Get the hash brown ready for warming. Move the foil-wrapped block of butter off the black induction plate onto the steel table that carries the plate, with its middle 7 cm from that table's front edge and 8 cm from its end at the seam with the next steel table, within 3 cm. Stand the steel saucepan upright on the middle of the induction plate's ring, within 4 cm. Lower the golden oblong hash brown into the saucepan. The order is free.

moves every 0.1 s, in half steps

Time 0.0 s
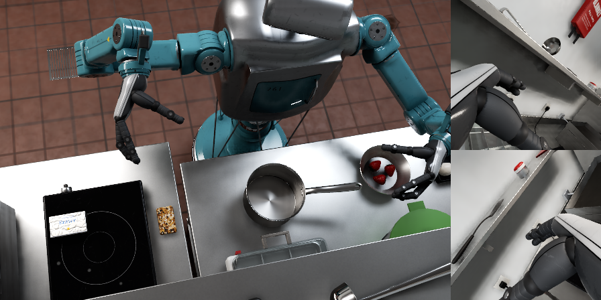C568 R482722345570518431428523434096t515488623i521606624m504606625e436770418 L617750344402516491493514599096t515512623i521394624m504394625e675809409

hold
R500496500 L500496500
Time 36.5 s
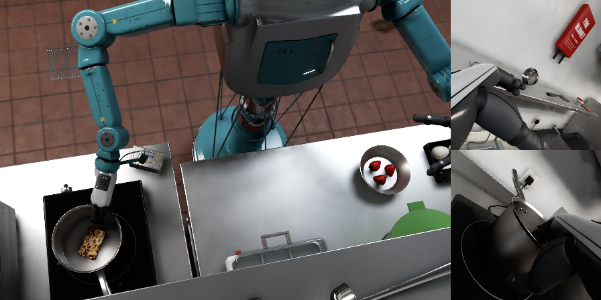C568 R443827332492594467477466409036t515522624i521576625m504571626e435760435 L617709344402516491493514599096t515512623i521394624m504394625e672765414

R505414503i500497500e488462523
R508416511i500496500e497500539
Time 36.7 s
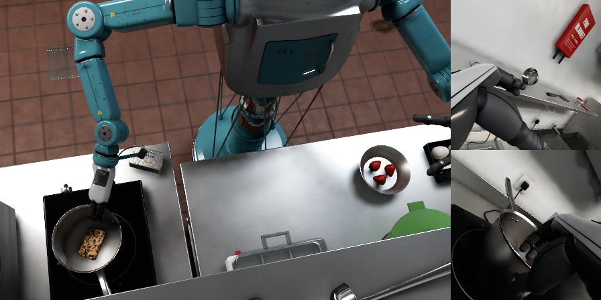C568 R444818333492594467477466409036t515522624i521575625m504571626e434756437 L617709344402516491493514599096t515512623i521394624m504394625e672765414

R517430535e508536562
R528446562i500498500e518556580
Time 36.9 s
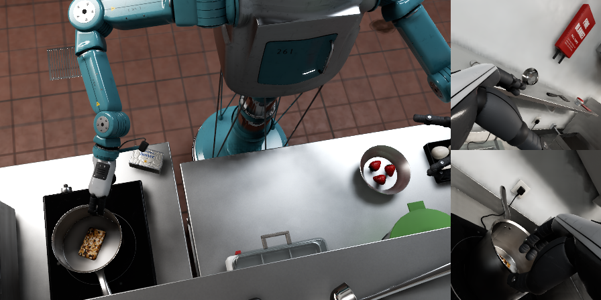C568 R445810336492594467477466409034t515522624i521572625m504571626e434759443 L617709344402516491493514599096t515512623i521394624m504394625e672765414

R535460575e528564582
R534468571e533558573
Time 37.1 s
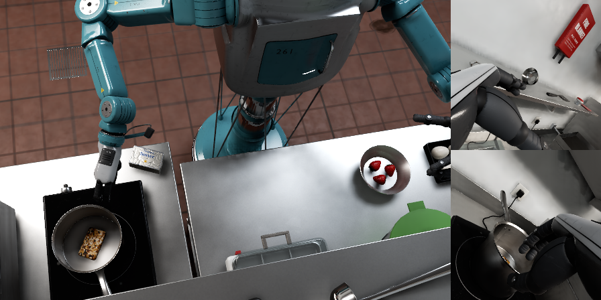C568 R449806344492594467477466409034t515522624i521572625m504571626e437766452 L617709344402516491493514599096t515512623i521394624m504394625e672765414

R527478554e526538552
R519486535e519524533
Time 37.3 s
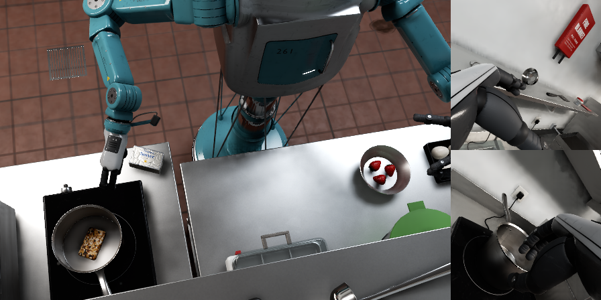C568 R452803350491594467477466409034t515522624i521572625m504571626e440770458 L617709344402516491493514599096t515512623i521394624m504394625e672765414

R509494517e511514514
Re505506503
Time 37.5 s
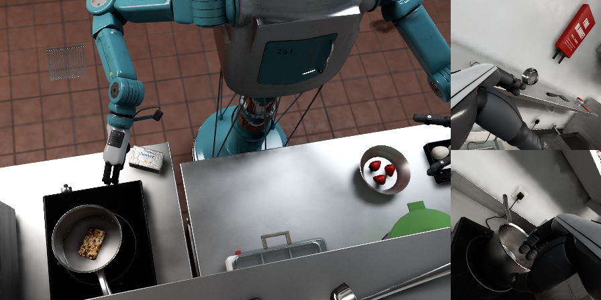C568 R453802352491594467477466409034t515522624i521572625m504571626e441772460 L617709344402516491493514599096t515512623i521394624m504394625e672765414

hold
hold
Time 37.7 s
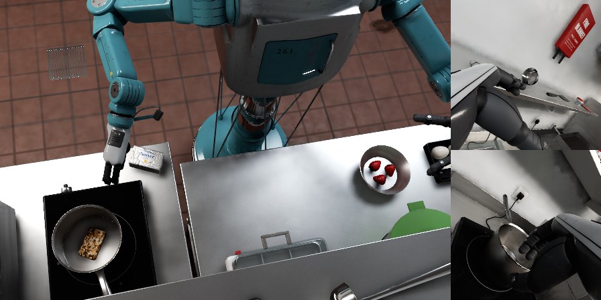C568 R453802352492594467477466409034t515522624i521572625m504571626e442772460 L617709344402516491493514599096t515512623i521394624m504394625e672765414

hold
hold
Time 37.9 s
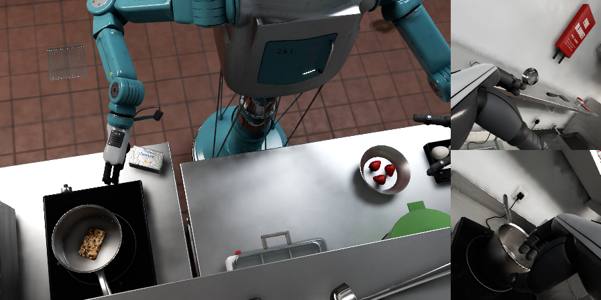C568 R453802352492594467477466409034t515522624i521572625m504571626e441772460 L617709344402516491493514599096t515512623i521394624m504394625e672765414

hold
hold
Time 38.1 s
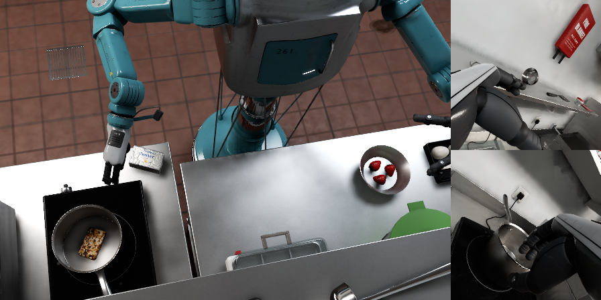C568 R453802352492594467477466409034t515522624i521572625m504571626e441772460 L617709344402516491493514599096t515512623i521394624m504394625e672765414

hold
hold
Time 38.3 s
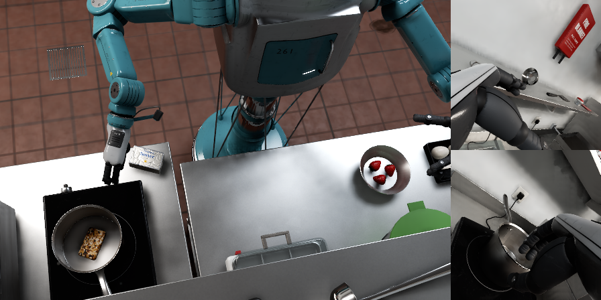C568 R453802352492594467477466409034t515522624i521572625m504571626e441772460 L617709344402516491493514599096t515512623i521394624m504394625e672765414

done
